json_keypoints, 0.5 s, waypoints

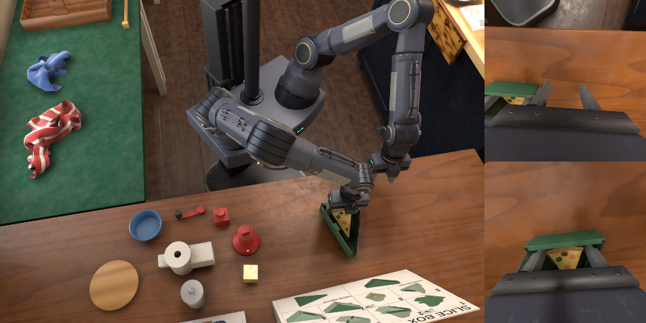R 490 -35 32, 0 0 -100, 55 84 0, 76. L 500 122 75, 12 -7 -99, 52 86 0, 56. Base. Camera 669 -533 1116, -42 28 -86, 60 80 -3
{"right": {"points": [490.3, -34.2, 151.6, 463.6, -74.9, 31.9, 516.1, 5.6, 31.4]}, "left": {"points": [485.2, 130.8, 193.4, 519.2, 154.5, 74.5, 479.9, 89.1, 74.7]}, "base": [0.0, 0.0, 0.000]}

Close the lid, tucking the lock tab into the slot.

{"right": {"points": [488.6, -33.9, 177.8, 462.3, -74.7, 58.0, 514.8, 5.9, 57.7]}, "left": {"points": [485.2, 130.1, 193.2, 519.2, 154.0, 74.4, 479.8, 88.6, 74.5]}, "base": [0.3, 0.1, 0.001]}
